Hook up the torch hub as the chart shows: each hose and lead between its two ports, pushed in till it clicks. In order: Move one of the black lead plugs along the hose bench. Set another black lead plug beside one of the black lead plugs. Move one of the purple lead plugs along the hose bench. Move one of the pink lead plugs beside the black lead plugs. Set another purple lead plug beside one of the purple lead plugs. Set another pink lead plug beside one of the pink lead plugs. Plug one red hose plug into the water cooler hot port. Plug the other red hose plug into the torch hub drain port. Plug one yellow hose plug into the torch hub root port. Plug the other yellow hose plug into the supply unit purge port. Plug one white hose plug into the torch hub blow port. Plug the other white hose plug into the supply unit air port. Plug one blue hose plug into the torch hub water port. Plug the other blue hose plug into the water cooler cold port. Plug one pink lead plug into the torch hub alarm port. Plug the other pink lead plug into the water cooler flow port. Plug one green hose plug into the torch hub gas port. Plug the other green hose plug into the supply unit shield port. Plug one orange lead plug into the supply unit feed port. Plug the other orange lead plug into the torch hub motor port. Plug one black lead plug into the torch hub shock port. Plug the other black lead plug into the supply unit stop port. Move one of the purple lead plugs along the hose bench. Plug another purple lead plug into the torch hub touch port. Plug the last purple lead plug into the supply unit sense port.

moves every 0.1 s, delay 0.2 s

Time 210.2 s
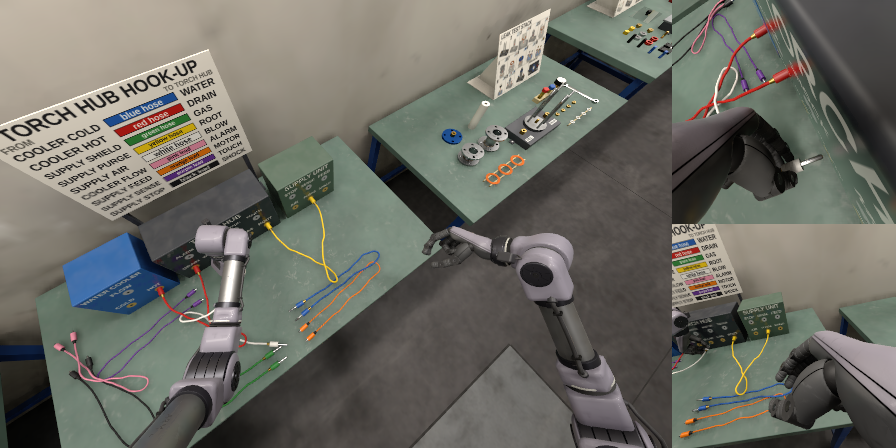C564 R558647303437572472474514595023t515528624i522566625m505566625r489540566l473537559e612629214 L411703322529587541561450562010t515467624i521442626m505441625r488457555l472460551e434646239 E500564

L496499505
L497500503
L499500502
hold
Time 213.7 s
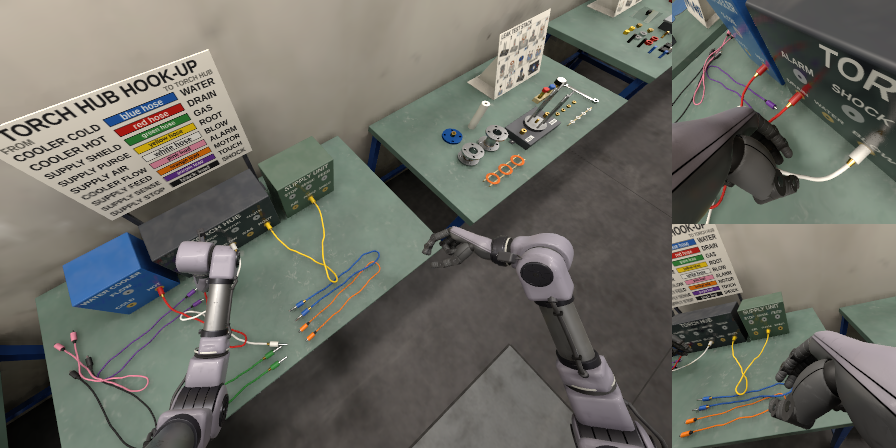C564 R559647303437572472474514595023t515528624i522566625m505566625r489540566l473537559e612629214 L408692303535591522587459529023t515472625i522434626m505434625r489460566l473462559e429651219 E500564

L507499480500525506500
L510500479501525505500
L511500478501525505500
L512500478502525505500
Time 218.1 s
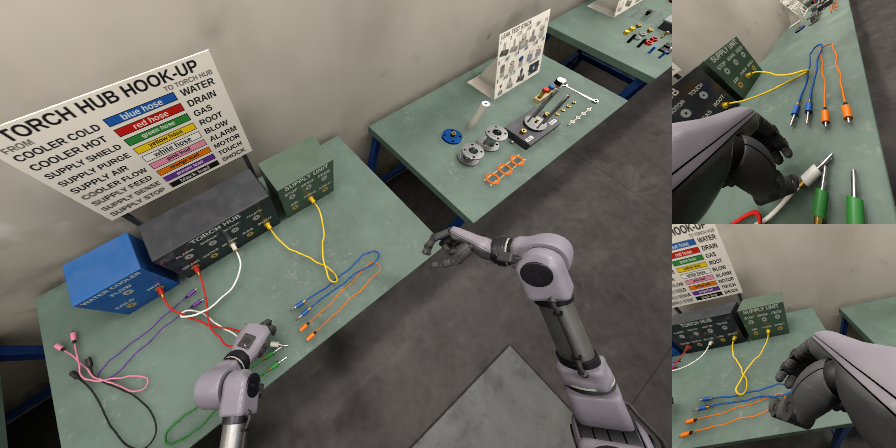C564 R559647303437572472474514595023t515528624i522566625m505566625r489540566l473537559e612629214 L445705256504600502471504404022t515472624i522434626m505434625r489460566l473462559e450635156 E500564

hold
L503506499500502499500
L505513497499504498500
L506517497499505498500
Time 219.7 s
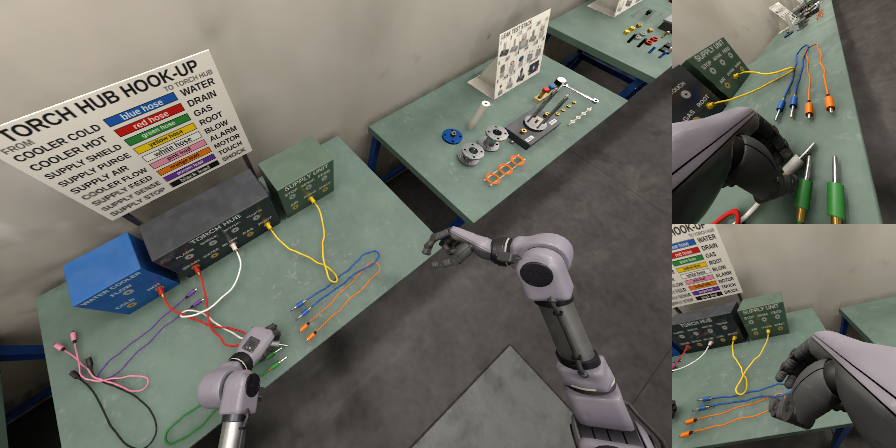C564 R558647303437572472474514595023t515528624i522566625m505566625r489540566l473537559e612629214 L447713254507600501464503407017t515471625i522439626m505438625r489460566l473462559e447636158 E500564

Li500501499m500505500
Lm500506500
Lm500505500
Lm500506500
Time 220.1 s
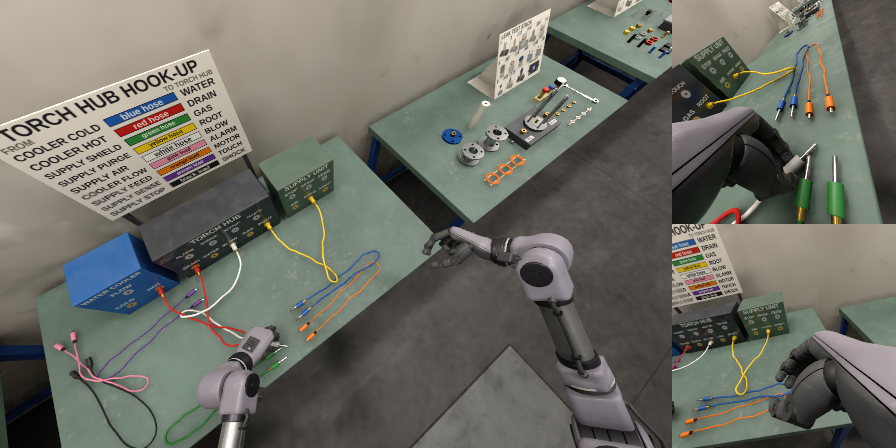C564 R558647303437572472474514595023t515528624i522566625m505566625r489540566l473537559e612629214 L447713254507600501464503407014t516471625i522440625m505444626r489460566l473462559e447636158 E500564

Lt501483495i499507498m500506496r500500499l500500499
Lt502469488i499513496m500511493r500500497l500500498
Lt504459480i499518492m500515489l500500497
Lt504462481m500516490r500500497
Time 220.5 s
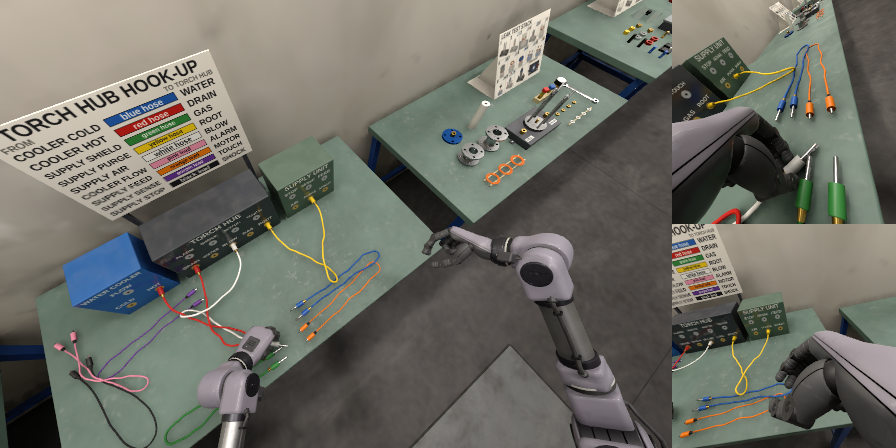C564 R558647303437572472474514595023t515528624i522566625m505566625r489540566l473537559e612629214 L447713254507600501464503407009t516468624i521441625m505447625r489460565l473462558e447637158 E500564

Lr500500497l500500498
Ll500500498
Lt504465483i499518493r500500497l500500498
L499493500t503470488i499515495m500514493l500500498
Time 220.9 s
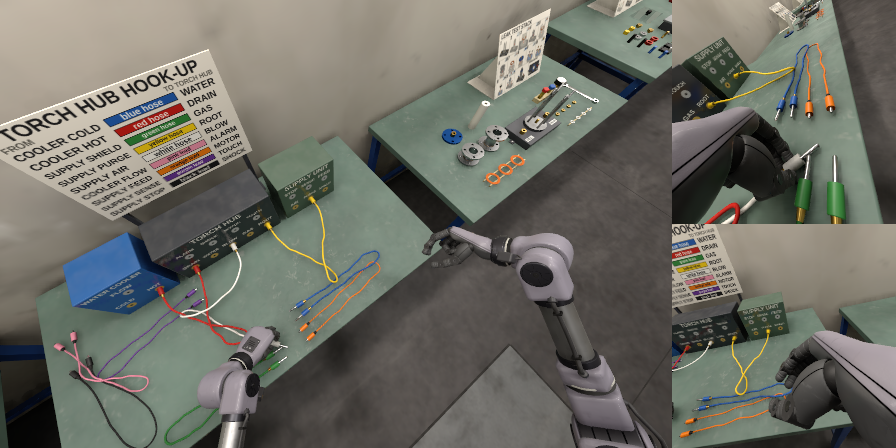C564 R558647303437572472474514595023t515528624i522566625m505566625r489540566l473537559e612629214 L447713254507600501464504407007t515466624i522441625m505446625r489460561l473462555e447637158 E500564

L498482501t503474490i499513495m500512494r500499497l500499498
L492471503499495500500t502477492i499512496m500511495r500499497l500499498
L485465506497488500500t502479493l500499498
L480466508496482500500t502480493i499511496m500510495r500499498
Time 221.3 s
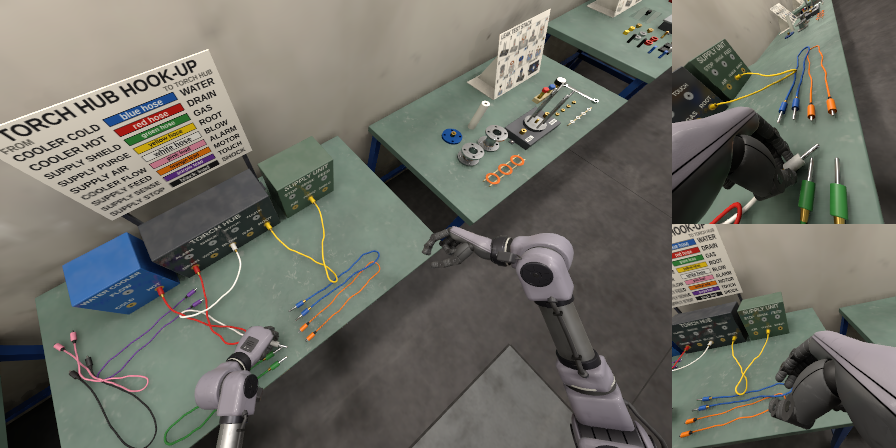C564 R559647303437572472474514595023t515528624i522566625m505566625r489540566l473537559e612629214 L446706254507600501467503406008t515466624i522441625m505446626r488459558l473462553e447635156 E500564

L479471510495479500500t502481493m500510495l500499499
L480477511495477500500t502481494i499510497r500499499
L480481512495476500500t502482494m500509496r500499500l500499499
L481485512494475500500
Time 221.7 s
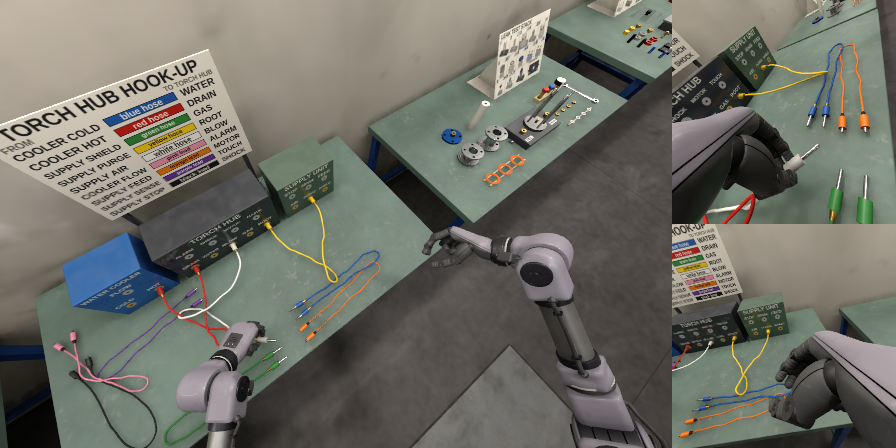C564 R559647303437572472474514595023t515528624i522566625m505566625r489540566l473537559e612629214 L438694258509600496495497400008t515467625i522441626m505446626r488458556l472461551e446636157 E500564

L481487513494475499500
L483489514495475498500
L483491515495475498500t502483495i499509497
L485493515495475498500
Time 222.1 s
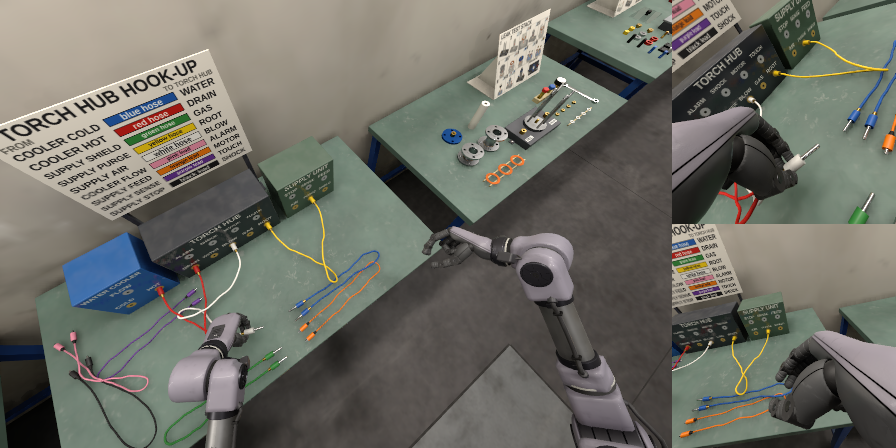C564 R559647303437572472474514595023t515528624i522566625m505566625r489540566l473537559e612629214 L431688262513599492527489404008t515467625i522441626m505446626r488457556l472460551e446641164 E500564

L485494516495475497500
L487496516496475496500
L487497516496475496500
L489497516496475496500
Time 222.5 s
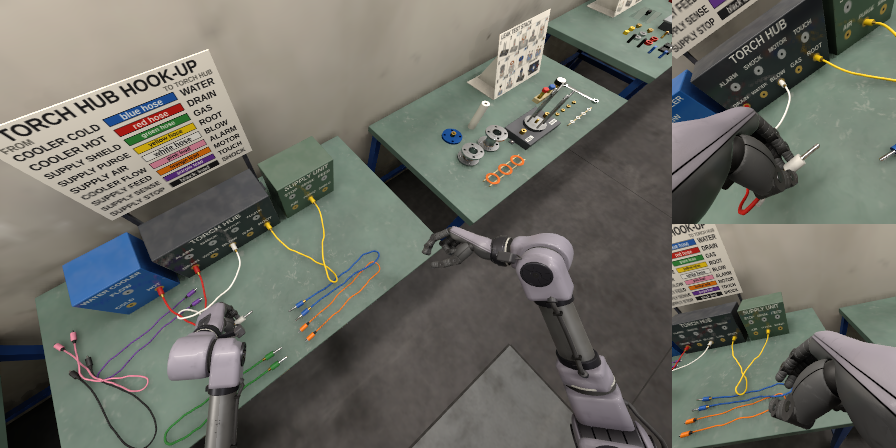C564 R558647303437572472474514595023t515528624i522566625m505566625r489540566l473537559e612629214 L424685270522597492563480425008t515467625i522441626m505446626r488457556l472460551e443646175 E500564

L490498516497476496500
L491499516498476495500
L491499517498475495500
L492499517498475495500
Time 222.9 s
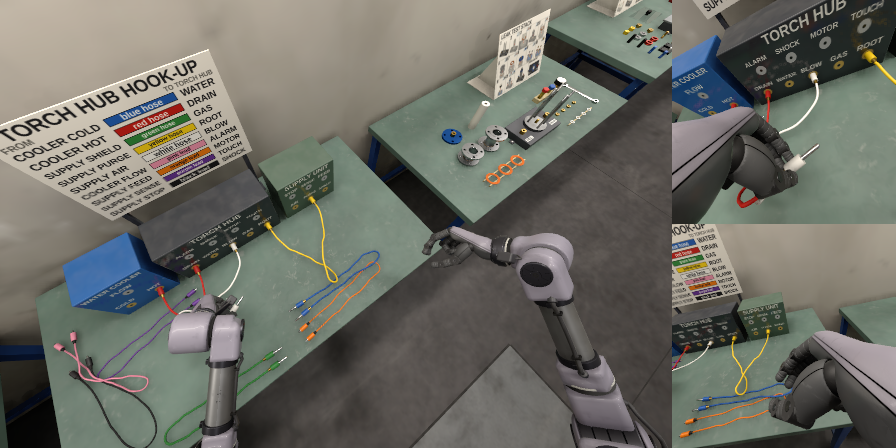C564 R559647303437572472474514595023t515528624i522566625m505566625r489540566l473537559e612629214 L420684276529596497582473449008t515467625i522441626m505446626r488457556l472460551e439650187 E500564

L494500517499475495500
L495501517500475495500
L496501517500475494500
L497500518500475494500
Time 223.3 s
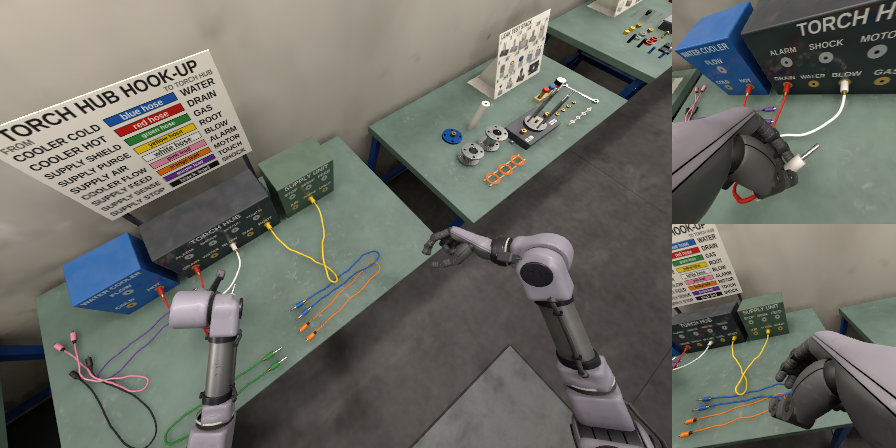C564 R559647303437572472474514595023t515528624i522566625m505566625r489540566l473537559e612629214 L417684284537592509593464487008t515467625i522441626m505446626r488457556l472460551e436652198 E500564

L498500519501475495500
L500500520502475495500
L501500521502475495500
L502500521502478496500
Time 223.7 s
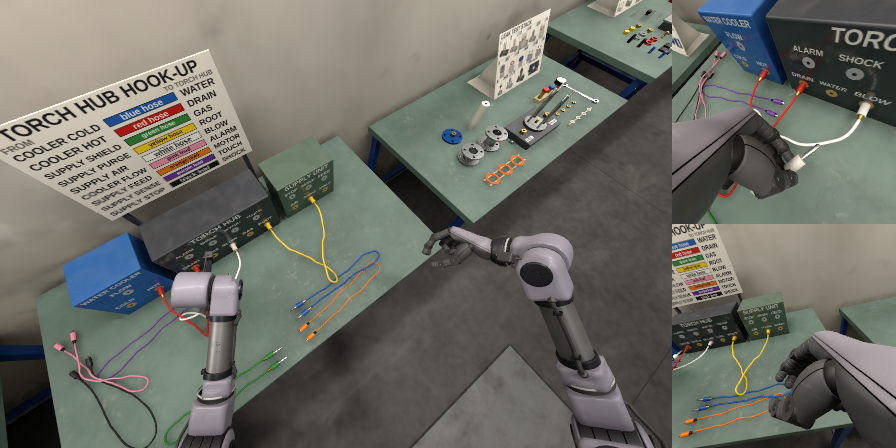C564 R559647303437572472474514595023t515528624i522566625m505566625r489540566l473537559e612629214 L417684292538590523589458516008t515467625i522441626m505446626r488457556l472460551e436652208 E500564

L503500520502481496500
L503500516502486497500
L502500511502491499500
L501501506501495500500
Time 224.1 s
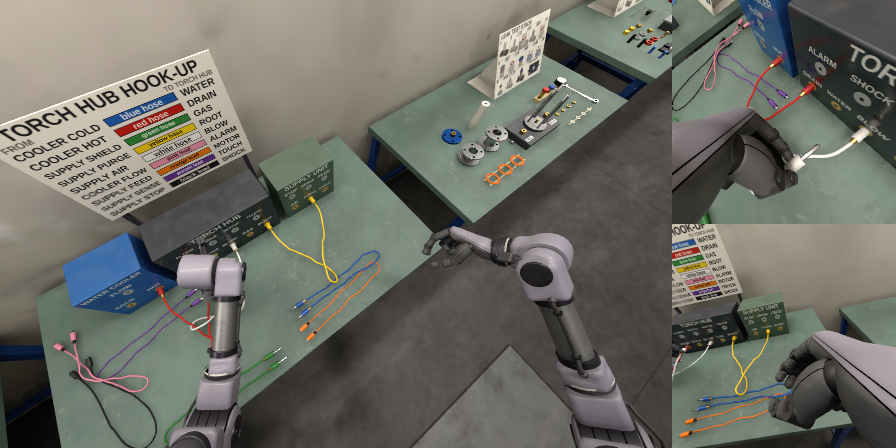C564 R559647303437572472474514595023t515528624i522566625m505566625r489540566l473537559e612629214 L417684301535586537577451541008t515467625i522441626m505446626r488457556l472460551e437652217 E500564

hold
hold
hold
hold
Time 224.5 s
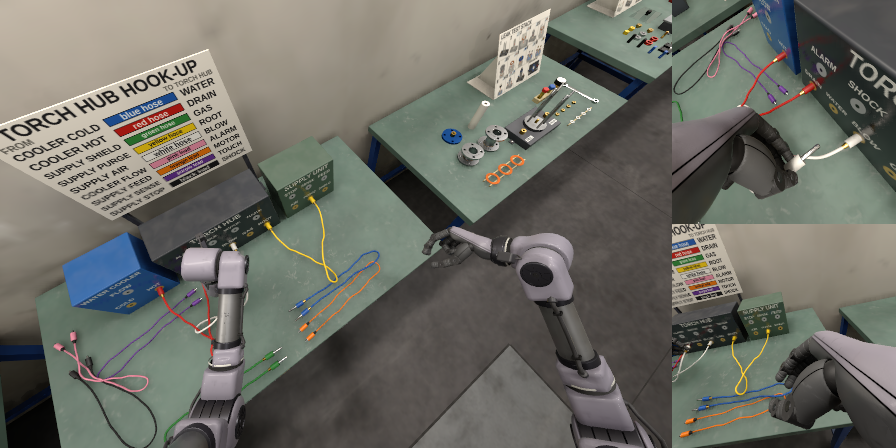C564 R559647303437572472474514595023t515528624i522566625m505566625r489540566l473537559e612629214 L418684303533586540574450545008t515467625i521441626m505446626r488457556l472460551e438652218 E500564

hold
L500500500500500499500 B504496496
B512486486
B522473475
B530463466
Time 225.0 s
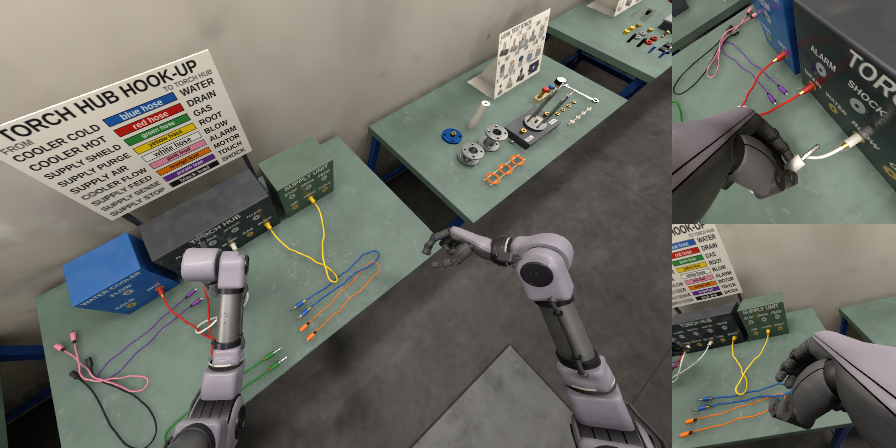C564 R558647302437572472474514595023t515528624i522566625m505566625r489540566l473537559e614629214 L417684303533585540574450545008t515467625i521441626m505446626r488457556l472460551e439652220 E500564

B536456460
B537455457
B535457459
B530463464
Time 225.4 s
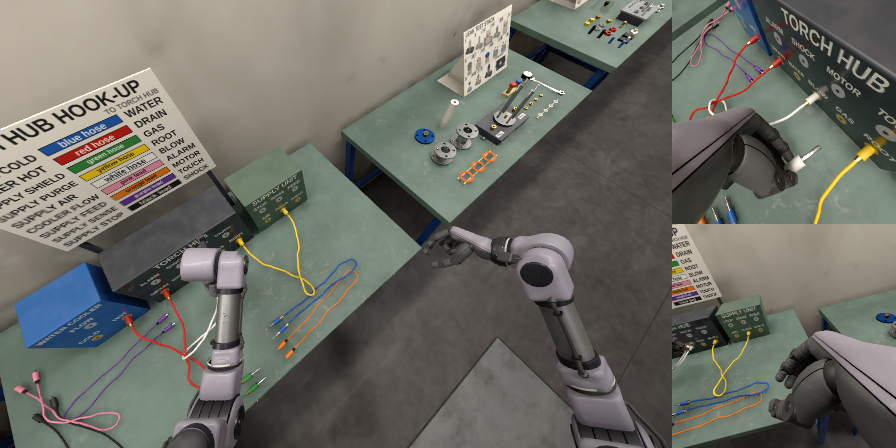C564 R559647303437572472474514595023t515528624i522566625m505566625r489540566l473537559e612629214 L418684303533585540574450545008t515467625i521441626m505445626r488457556l472460551e438652218 E500564

B522473474
B513484485
hold
hold
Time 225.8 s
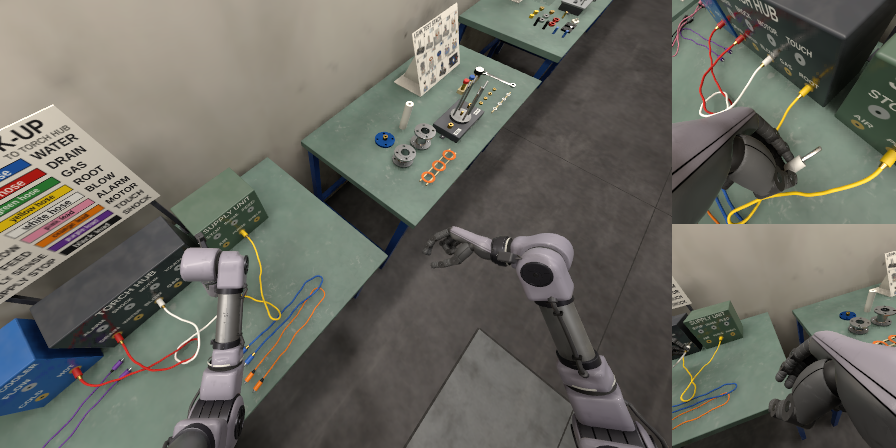C564 R559647303437572472474514595023t515528624i522566625m505566625r489540566l473537559e612629214 L418684304533585540574450545008t514467625i521441626m505445626r488457556l472460551e438652219 E500564

hold
hold
hold
hold
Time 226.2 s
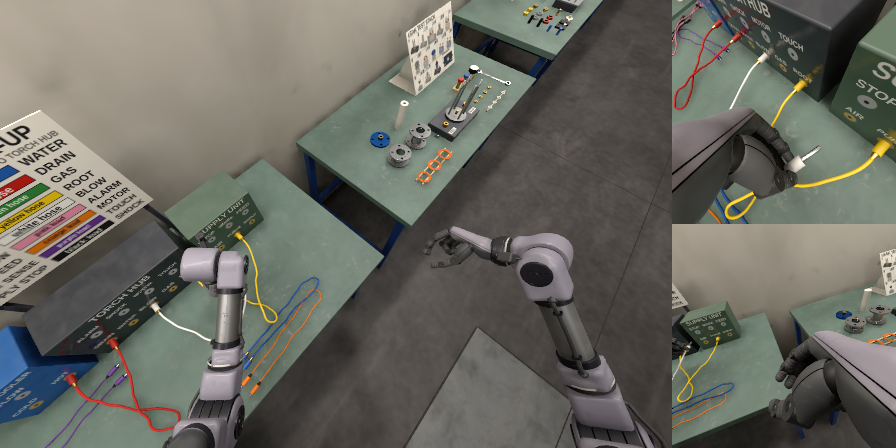C564 R558647303437572472474514595023t515528624i522566625m505566625r489540566l473537559e612629214 L418684303533585540574450545008t515467625i521441626m505445626r488457556l472460551e438652218 E500564

hold
L497508505
L495517511500499500500
L492524516499493500500
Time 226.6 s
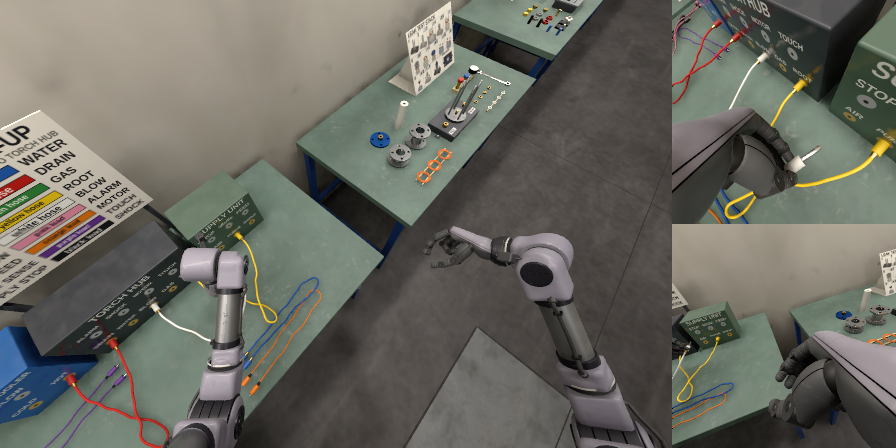C564 R559647303437572472474514595023t515528624i522566625m505566625r489540566l473537559e612629214 L417686304533585540574450545008t515467625i521441626m505445626r488457556l472460551e437652218 E500564

L492528517499487499500
L492528517499484499500
L492524514499485499500
L493519511499488500500
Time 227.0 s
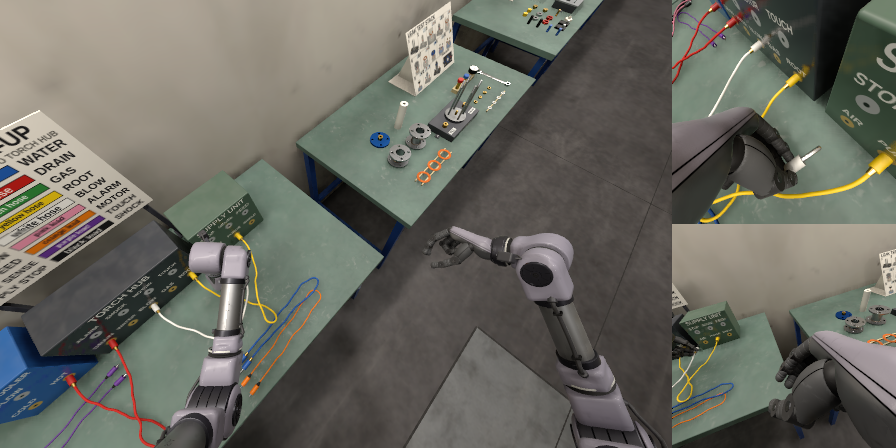C564 R559647303437572472474514595023t515528624i522566625m505566625r489540566l473537559e612629214 L414697311528586544565450557008t515467625i521441626m505445626r488457556l472460551e436650225 E500564

L494513507500493500500
L496506503
L498502501500499500500
hold
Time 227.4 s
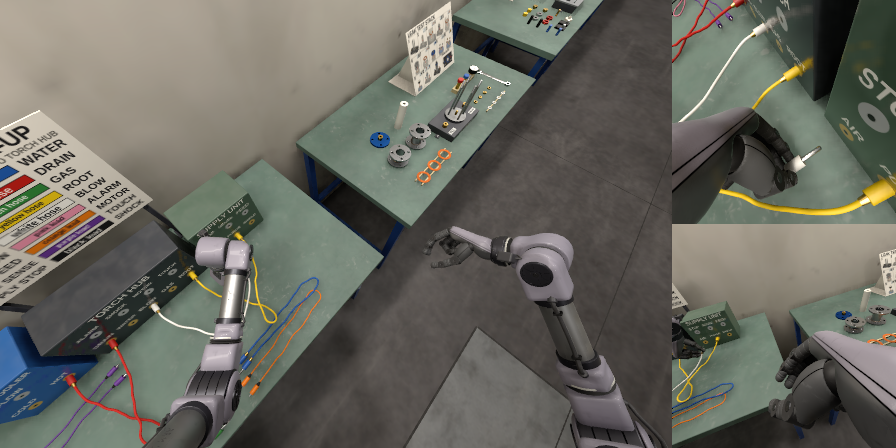C564 R558647303437572472474514595023t515528624i522566625m505566625r489540566l473537559e612629214 L411703315523586546558450564008t515467625i521441626m505445626r488457556l472460551e435649229 E500564

hold
hold
hold
hold
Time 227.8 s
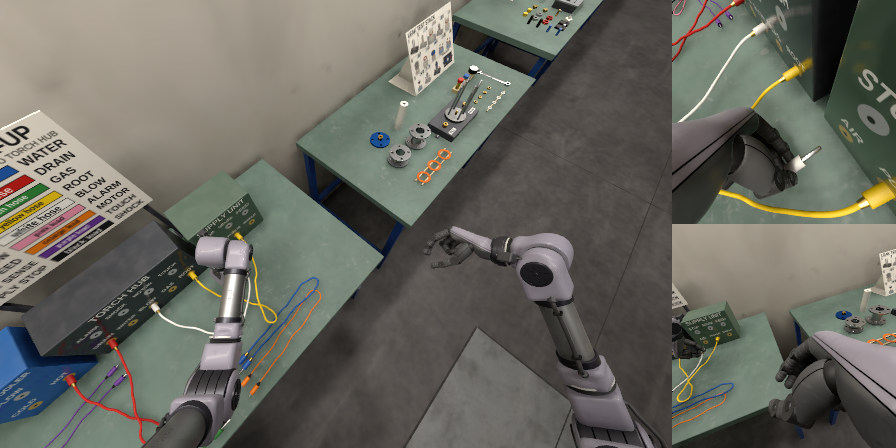C564 R559647303437572472474514595023t515528624i522566625m505566625r489540566l473537559e612629214 L411703315523586546558450565008t515467625i521441626m505445626r488457556l472460551e435649230 E500564

hold
hold
hold
hold
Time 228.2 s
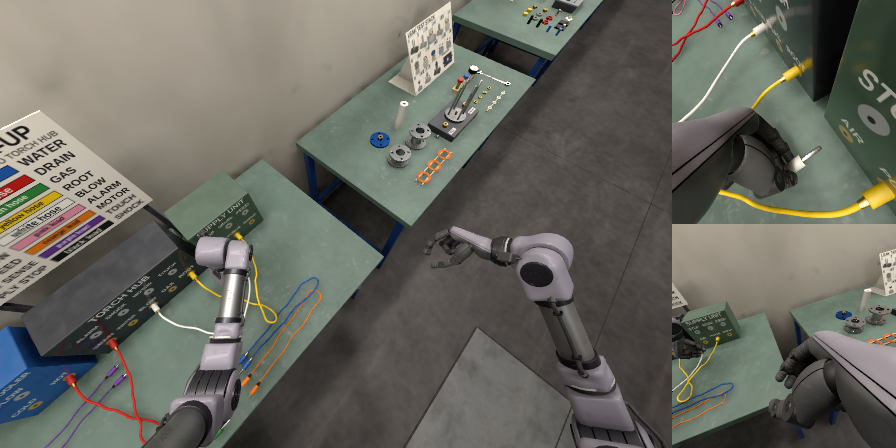C564 R559647303437572472474514595023t515528624i522566625m505566625r489540566l473537559e612629214 L411703315523586546558450564008t515467625i521441626m505445626r488457556l472460551e435649230 E500564

hold
hold
hold
hold
hold
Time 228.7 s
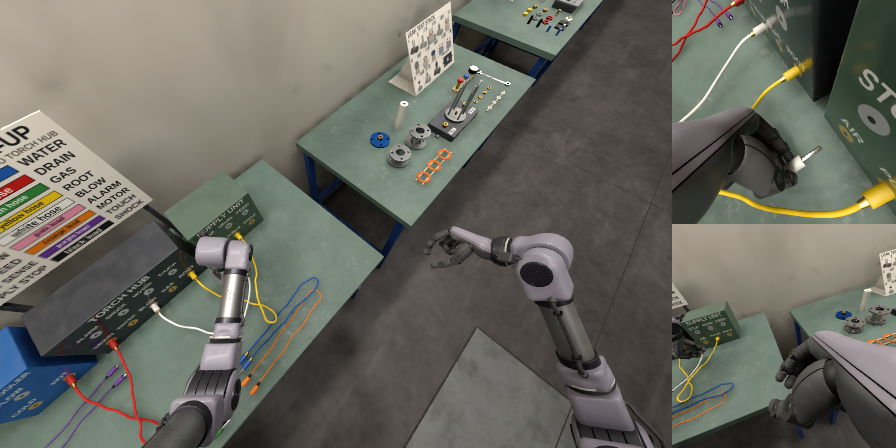C564 R559647303437572472474514595023t515528624i522566625m505566625r489540566l473537559e612629214 L411703315523586546558450564008t515467625i521441626m505445626r488457556l472460551e435649230 E500564

hold
L495500503499503499500
L489501507497507497500
L485500511497507497500
L484499512498506498500
L488500509499503499500
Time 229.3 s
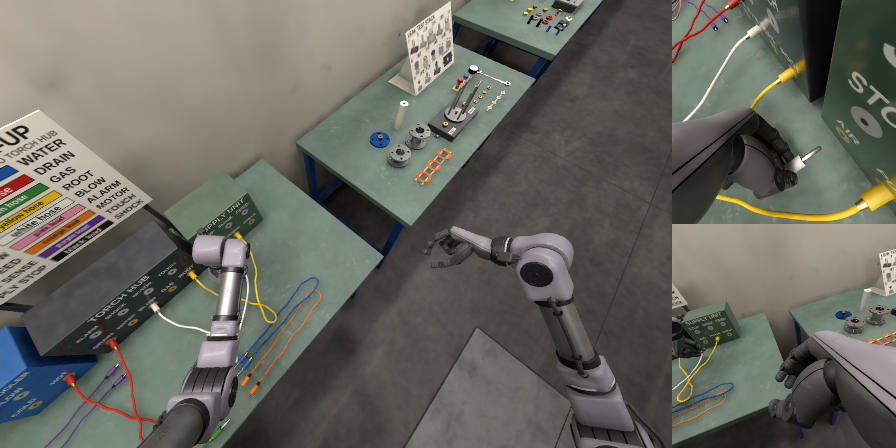C564 R558647303437572472474514595023t515528624i522566625m505566625r489540566l473537559e612629214 L407703317529586542561450562008t515467625i521441626m505445626r488457556l472460551e430648233 E500564

L491500507499501499500
L494499506
L495499505
L496499504
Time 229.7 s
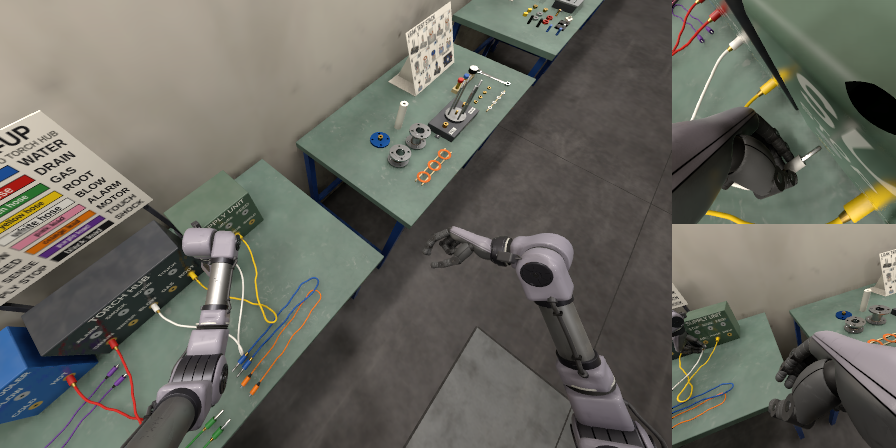C564 R559647303437572472474514595023t515528624i522566625m505566625r489540566l473537559e612629214 L404703320531586539562450561008t515467625i521441626m505445626r488457556l472460551e427646238 E500564

L496499503
L497499502
hold
hold
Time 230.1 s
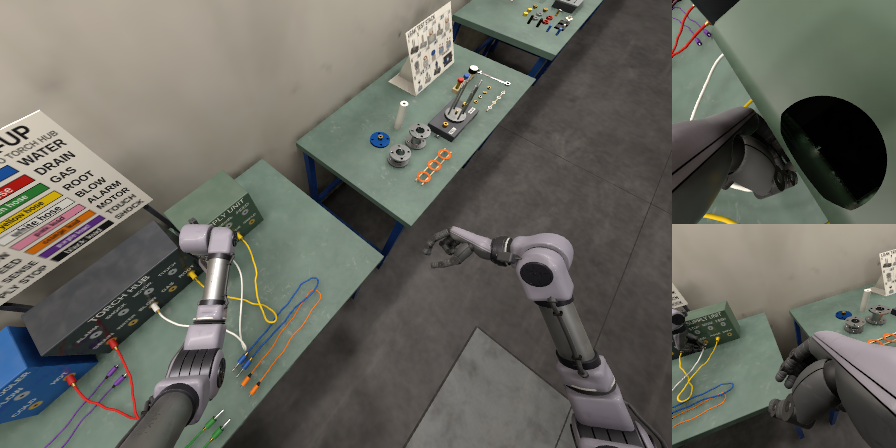C564 R559647303437572472474514595023t515528624i522566625m505566625r489540566l473537559e612629214 L402703322531586539562450561008t515467625i521441626m505445626r488457556l472460551e426645239 E500564

L498498503502500502500t502479492i499511496m500511494l500500501
L495496505504500504500t504468486i499516493m500516491r500500501
L492496507504500503500t505461481i498520492m500519489
L490496509503500502500i498520491
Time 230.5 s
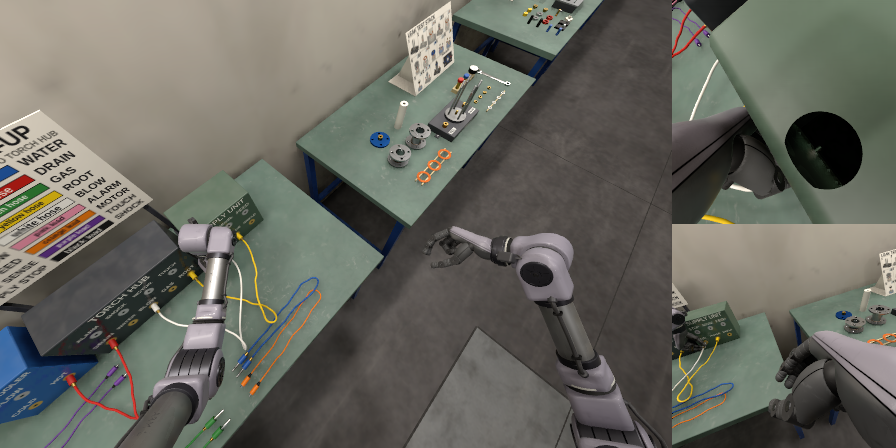C564 R559647303437572472474514595023t515528624i522566625m505566625r489540566l473537559e612629214 L401702322530586541563450560008t514467625i521441626m505446626r488457556l472460551e426645239 E500564

L489496510t506462481m500519489r500500499
L489496511t506461481i498521491m500520489l500500499
L487495512
L488495512
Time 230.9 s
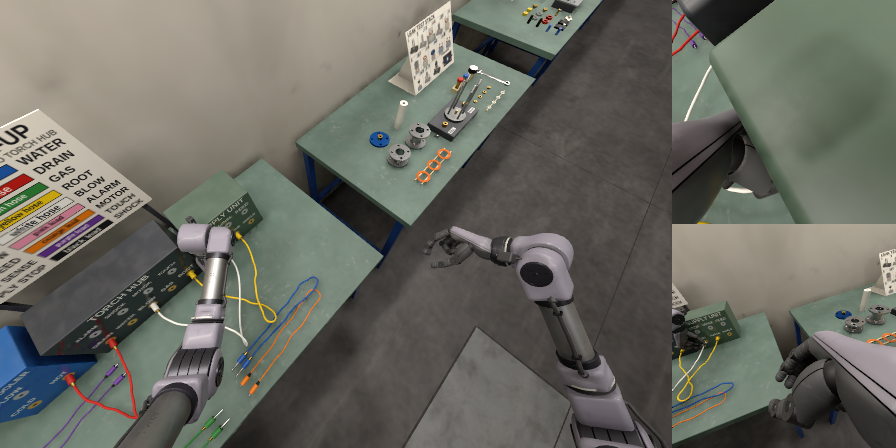C564 R559647302437572472474514595023t515528624i522566625m505566625r489540566l473537559e612629215 L399702324529586542564450559007t514466625i521442626m505446626r488457556l472460551e425644241 E500564

L491496509
hold
Lt507460480i498522491m500521488
hold
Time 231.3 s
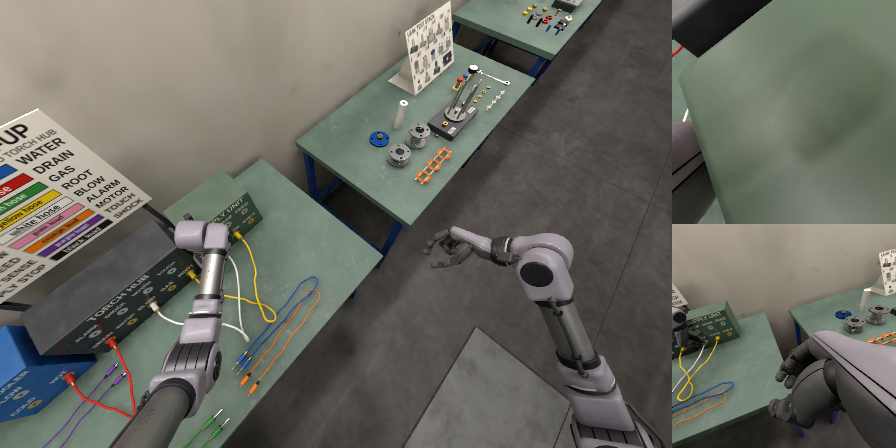C564 R559647302437572472474514595023t515528624i522566625m505566625r489540566l473537559e612629215 L397702326529586542564450559007t513466625i521442626m505446626r488457556l472460551e424643242 E500564

R498501501 L493496507t506461481i498521491m500520488
R501506494 L496498505499500500500t505470488i499514494m500513492r500501502l500500502
R504512485501501499500 L499501502497500498500t503490496i500501498m500499497r500501505l501502505
R509521473502505496500 L500501501497500498500t502504499i501492499m500489499r500502509l501503506
R512527464503510493500 L499500500499500499500t501506499m500488499r500502508l501502506
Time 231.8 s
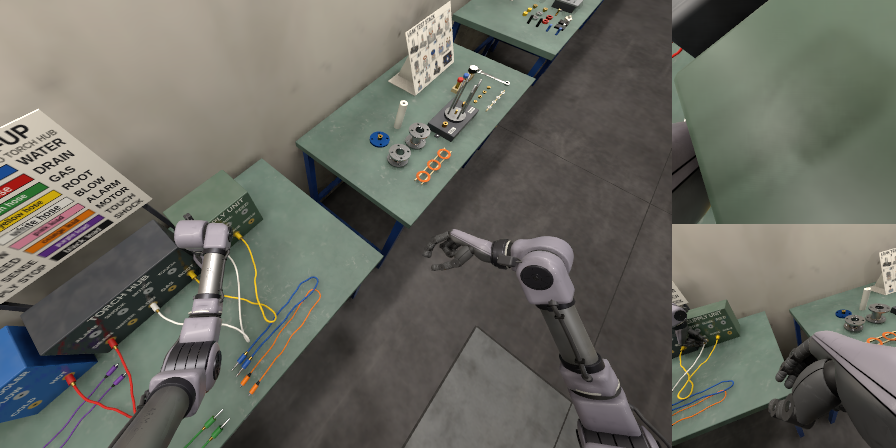C564 R560651298438573474475514596023t515528624i522566625m505566625r489540566l473537559e615626210 L398703325530587540562450560009t514467625i522441626m505444625r488458559l473462554e424643243 E500564

R513529460503513491500 L499499499t501506500i501493500m500489501r500501505l500500505
R511528460504514490500 L500497497i500497500m500496500
R510526461504515489500 L505488489500502501500t500501500r500500501
R509526461503516488500 L509479481501506502500i500501500m500501500
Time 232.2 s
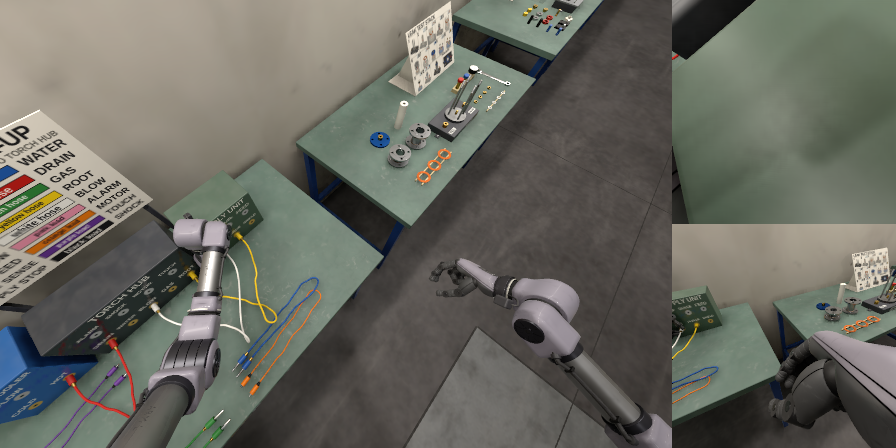C564 R566662284444581487493511599023t515528624i522566625m505566625r489540566l473537559e626609190 L398702325531587540562450560024t515472624i522433625m505433625r489460565l473462559e424643243 E500564

R510526461503517486500 L513476478502512503500
R510526463502517486500 L515477481502518504500
R510527465501516486500 L514479488503522505500
R511528465501515486500 L510481495504523506500
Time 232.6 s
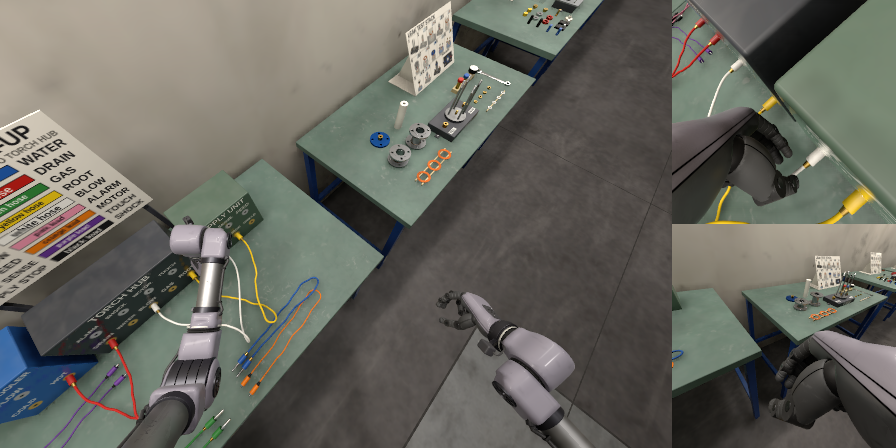C564 R571674267460592504521505598023t515528624i522566625m505566625r489540566l473537559e610615165 L403692316534587536575452545023t515472624i522434625m505434625r489460566l473462560e425647232 E500564

R511530463500515486500 L508481498505524506500
R511529463499515487500 L508483499505524505500
R510528465498513488500 L509484499506524504500
R509526468498510491500 L510485498506523504500
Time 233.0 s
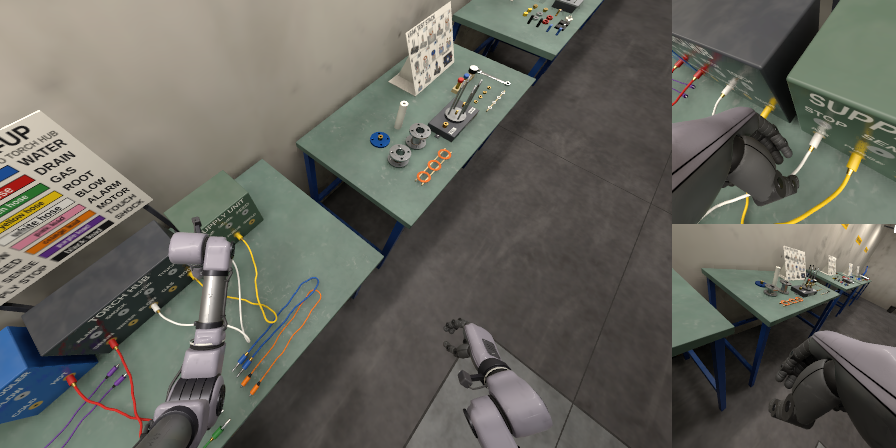C564 R576686252480598510542499591023t515528624i522566625m505566625r489540566l473537559e580621146 L407684315538588529589457513023t515472624i522434625m505434625r489460566l473462560e427649226 E500564

R507521475499507494500 L511485497506523503500
R506514483499504496500 L511486496507523503500
R502507492 L510487496507523502500
L511487496507523501500
